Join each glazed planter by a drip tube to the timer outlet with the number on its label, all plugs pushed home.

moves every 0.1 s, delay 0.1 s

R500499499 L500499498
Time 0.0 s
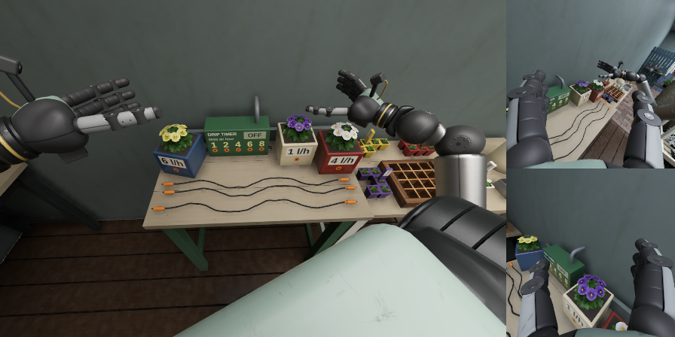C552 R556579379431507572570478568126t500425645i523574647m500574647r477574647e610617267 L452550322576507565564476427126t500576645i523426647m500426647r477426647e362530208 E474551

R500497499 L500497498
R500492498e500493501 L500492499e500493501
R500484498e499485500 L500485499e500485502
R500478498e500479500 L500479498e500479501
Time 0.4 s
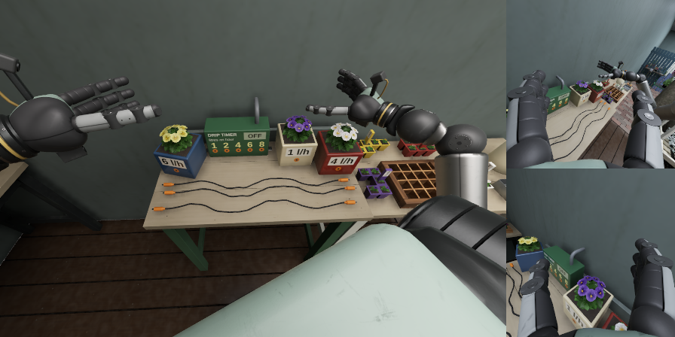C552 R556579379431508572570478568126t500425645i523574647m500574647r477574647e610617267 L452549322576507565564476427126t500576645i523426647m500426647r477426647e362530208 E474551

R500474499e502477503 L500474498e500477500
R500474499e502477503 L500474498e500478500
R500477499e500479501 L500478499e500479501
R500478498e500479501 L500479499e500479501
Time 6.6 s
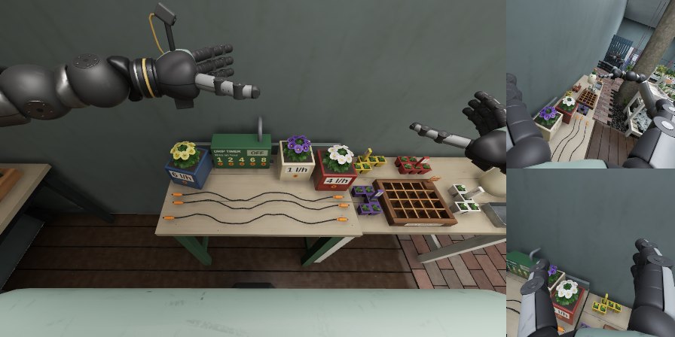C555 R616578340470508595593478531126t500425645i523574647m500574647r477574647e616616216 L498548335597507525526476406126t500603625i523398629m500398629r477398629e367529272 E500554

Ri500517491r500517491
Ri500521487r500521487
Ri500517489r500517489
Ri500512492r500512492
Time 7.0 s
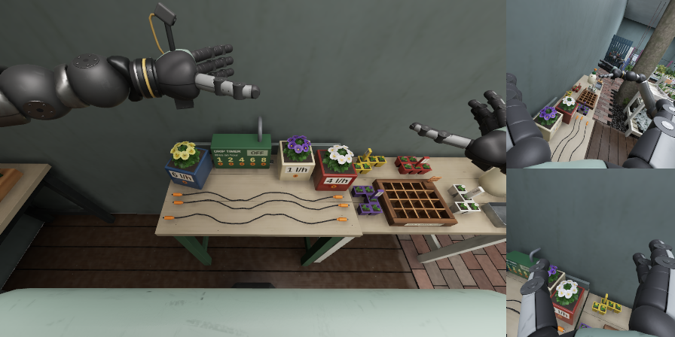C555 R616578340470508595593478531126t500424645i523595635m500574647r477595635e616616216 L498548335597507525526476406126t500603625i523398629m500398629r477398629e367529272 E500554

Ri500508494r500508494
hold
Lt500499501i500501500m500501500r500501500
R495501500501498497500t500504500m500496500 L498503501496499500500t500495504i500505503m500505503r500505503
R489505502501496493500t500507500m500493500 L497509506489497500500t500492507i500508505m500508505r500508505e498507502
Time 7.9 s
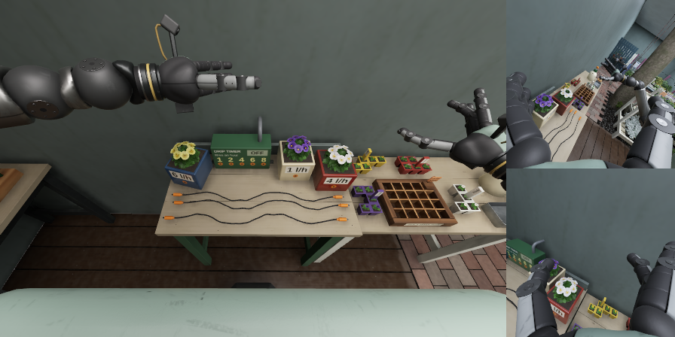C555 R607584343460511591582459541108t500436646i523603629m500562647r477603629e618614217 L495556340594516531535449421126t500594632i523408635m500408635r477408635e367531273 E500554

R470519504504487479500t500506499m500489499 L489524515472488498500t500496503
R472519503504488479500t500506499m500489499 L487524514473487498500t500497502
R472519502505488479500t500506499m500489498 L486524514472486498500t500485509i500509505m500509505r500509505
R473520501505488479500t500507500m500489494 L486524513472485497500t500499501i500501500m500501500r500501500
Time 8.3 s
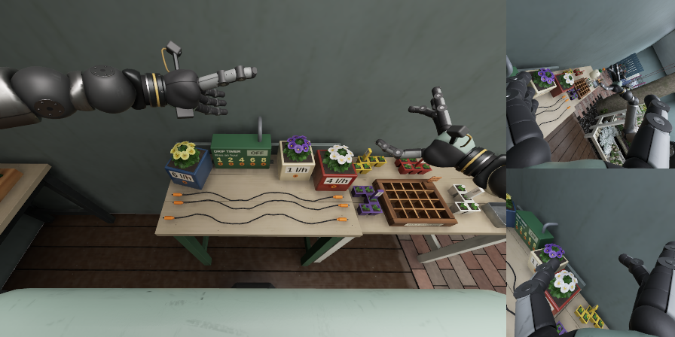C555 R594593345448520583555434550087t500443645i523603629m500549646r477603629e623610219 L490568348588529539544421458126t500590635i523412638m500412638r477412638e367534274 E500554

R476521500504488479500t500508500m500489490 L485524511474484497500t500493504i500505502m500505502r500505502
R478522499504488478500t500509500m500489487 L484524511474484497500t500505497i500497498m500497498r500497498e502497503
R481522498505489478500t500510496m500490489 L483523510475483496500i500497499m500497499r500497499e503496503
R482523497505489478500t500510493m500490494 L482524509475482495500
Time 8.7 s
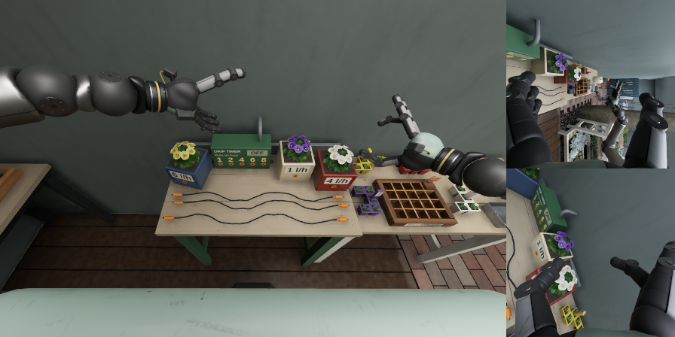C555 R583602345443533575521417552064t500451645i523603629m500533635r477603629e628605222 L483579354579542544545411503126t500586638i523415639m500415639r477415639e367533275 E500554

R483524496505488479500t500509491m500490498 L481524508475481495500
R485525496505488478500t500509488m500495500 L479523508475480496500
R488526496504488478500t500509490m500495500 L478523507476479496500
R491525496504489479500t500509493m500498500 L479523505478479495500
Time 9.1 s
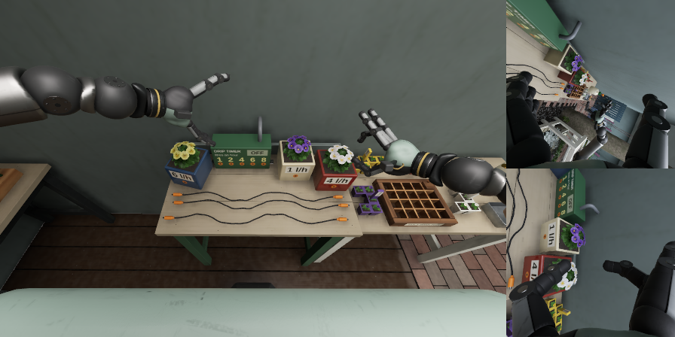C555 R577614344443546568484413546042t500464634i523603629m500524631r477603629e632599225 L475590358569554548531418548126t500589636i523412638m500412638r477412638e367534276 E500554

R494526496504489478500t500508497 L478523504479479495500
R496526495503488479500t500507499 L477521504480478495500e502498503
R498527495503488479500t500506500 L476521502480477495500e503496503
R500528494503488478500t500505500i500499500m500497499r500499500 L476521501480476495500
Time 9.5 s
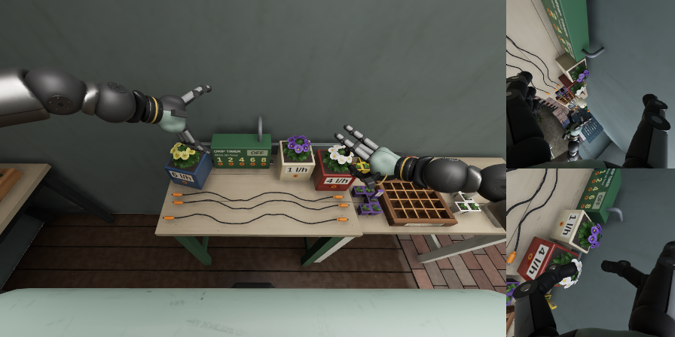C555 R574626343448560561449421535031t500473629i523603629m500522631r477603629e636594230 L465600360557565550504437578126t500589636i523412638m500412638r477412638e368534276 E500554

R502527494503488478500t500508498i500497502m500490496r500497502 L476520500481476495500
R505527494502488479500t500501500i500500499m500500499r500500499 L475519499482475495500
R507527494501489479500m500503501 L473519498483474496500
R509527493501489478500m500505502 L473519497484474496500
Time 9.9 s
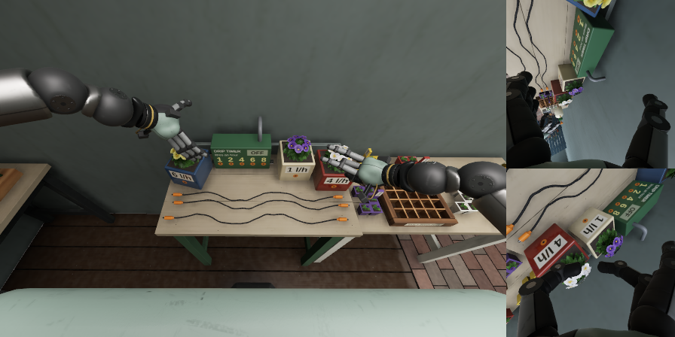C555 R576639341460573555421442520022t500478628i523601630m500518629r477601630e638589235 L453610361544576549468462587126t500589636i523412638m500412638r477412638e368535276 E500554

R512528493500488478500i500501500r500501500 L473519496485474496500
R514528493499487478500i500501500r500501500 L472518494485473496500
R516527492498487478500 L471517493486472496500
R518527492498488479500 L471516492488472497500
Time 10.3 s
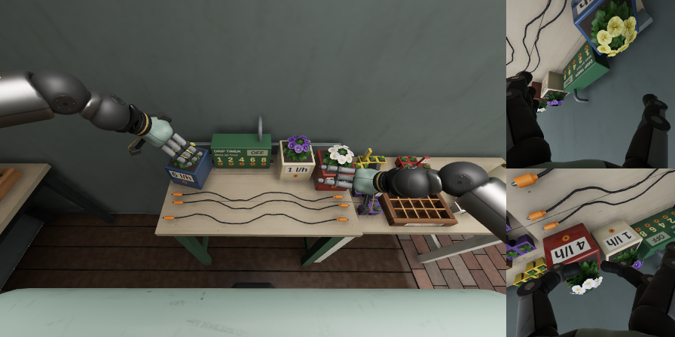C555 R582652338476584549404471503027t500476629i523603629m500522630r477603629e638589240 L441618359530584545433485573126t500589636i523412638m500412638r477412638e367536276 E500554

R518529493497489481500 L471516491488471497500
R516530497497491484500 L471515490489471498500
R511530502498493489500 L475520494491475499500
R505529507499497494500 L481528502493481499500
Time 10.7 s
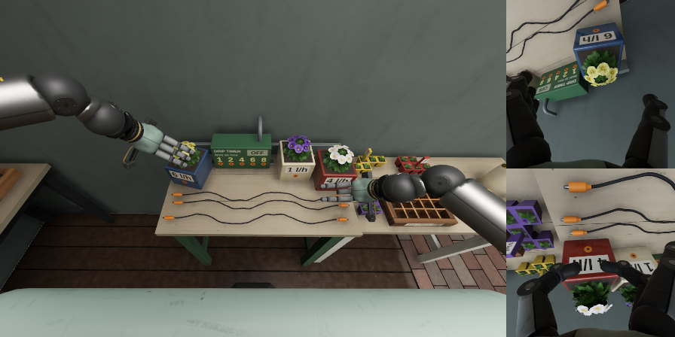C555 R590665336492590542401497487027t500476629i523603629m500522630r477603629e636594243 L428626356514591539408497539126t500589636i523412638m500412638r477412638e368538277 E500554

R502527511 L488533508496488499500
R501527512 L495534512
R500522510 L500530513
R500518507 L501525511500500500500
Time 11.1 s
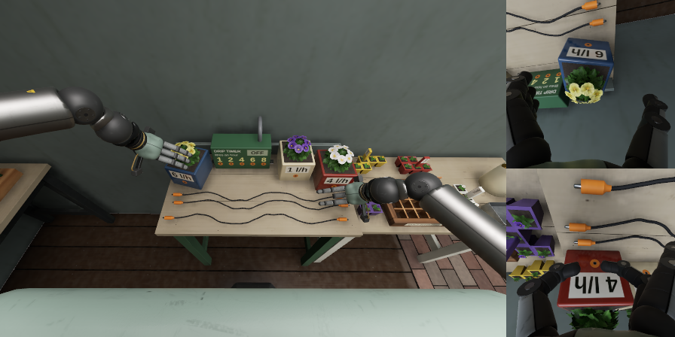C555 R591677341494591542401500486027t500476629i523603629m500522630r477603629e631601245 L424640360510593536403500525126t500589636i523412638m500412638r477412638e371543284 E500554

R500512504 L500516506
L500506502
hold
hold
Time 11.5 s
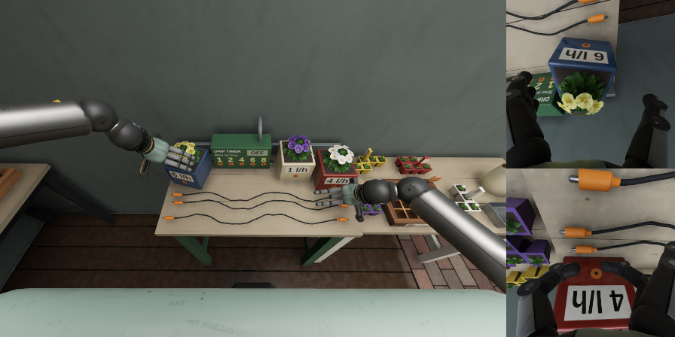C555 R590682343494591542401500486027t500476629i523603629m500522630r477603629e629603245 L424646362510593536403500525126t500589636i523412638m500412638r477412638e372545286 E500554

hold
hold
L500499499
R500498499 L500498498
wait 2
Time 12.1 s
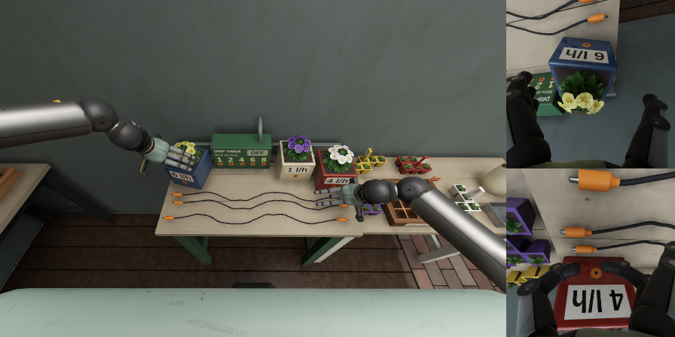C555 R591681343494591542401500486027t500476629i523603629m500522630r477603629e629603245 L424646362510593536403500525126t500589636i523412638m500412638r477412638e372545286 E500554

hold
L500500500
L503507502
L506516503500501500500e509504512
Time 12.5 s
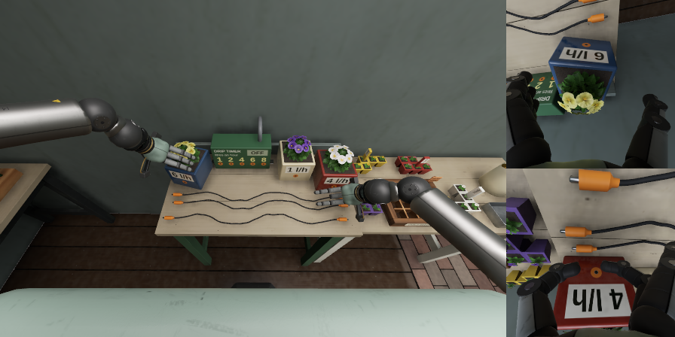C555 R591681343494591542401500486027t500476629i523603629m500522630r477603629e629603246 L424647363510593536403500525126t500589636i523412638m500412638r477412638e373546287 E500554

L508522505500502501500
L509522506
L508521505500501500500
L505518505
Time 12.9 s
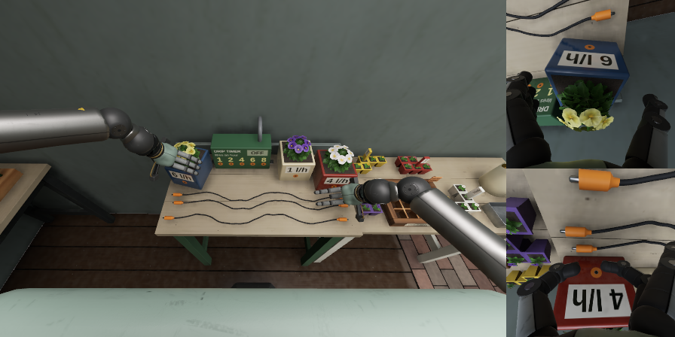C555 R590682343494591542401500486027t500476629i523603629m500522630r477603629e629603245 L428657365510593536404500528126t500589636i523412638m500412638r477412638e378549292 E500554

L503516504501501500500
L501513503
L501511503
L501510503
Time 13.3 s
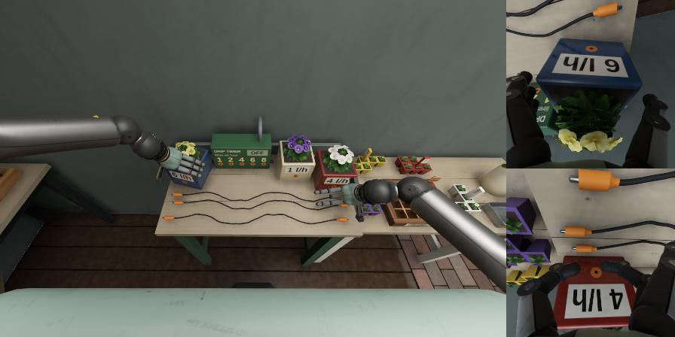C555 R591681343494591542401500486027t500476629i523603629m500522630r477603629e629603245 L429664368510593536404499528126t500589636i523412638m500412638r477412638e380553295 E500554

L501506502
hold
hold
hold
hold
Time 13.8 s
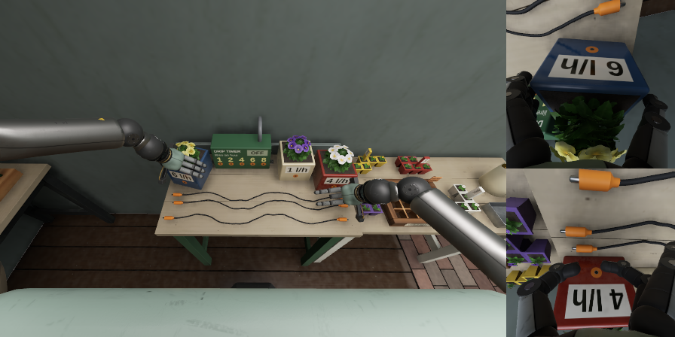C555 R591681343494591542401500486027t500476629i523603629m500522630r477603629e629603245 L429665369510593536404500528126t500589636i523412638m500412638r477412638e381554296 E500554

Lt500499501i500503502m500503502r500503502
Lt500496503i500507504m500506504r500506504
Lt500492505i500502501m500510506r500510506
Lt500489507m500511507r500511507
Lt500488506m500512505r500512505
Lt500492504m500499499r500512503
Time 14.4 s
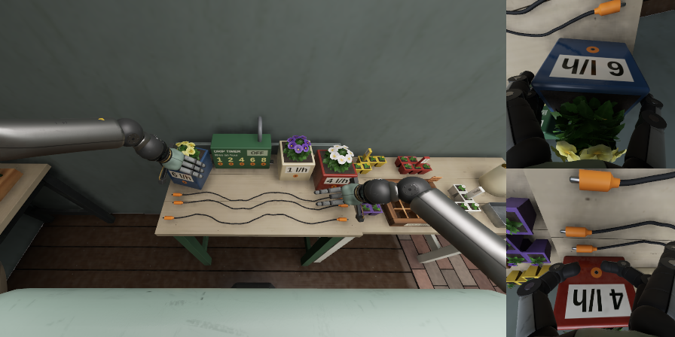C555 R591681343494591542401500486027t500476629i523603629m500522630r477603629e629603245 L429665369510593536404500528126t500582641i523414639m500419643r477421644e381554296 E500554

L499500499t500497502i500503502m500504502r500502501
Lm500504502
Lt500496502m500507504r500502502
Lt500496501i500501500m500505502
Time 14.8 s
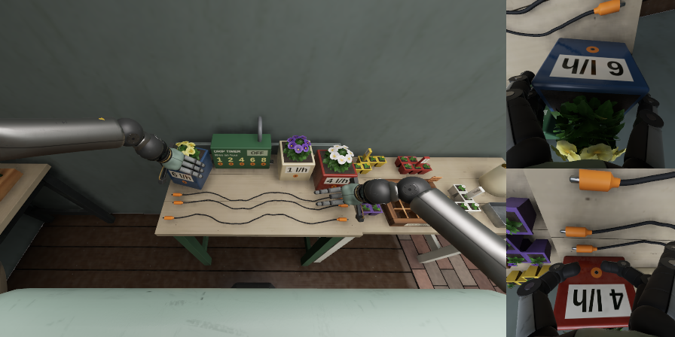C555 R590681343494591542401500486027t500476629i523603629m500522630r477603629e629603245 L429665369510593536404500529126t500581641i523415640m500420643r477422644e381554296 E500554

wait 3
L499498499t500498501i500502501
L499495499
hold
L499497499t500497502m500504502r500503501
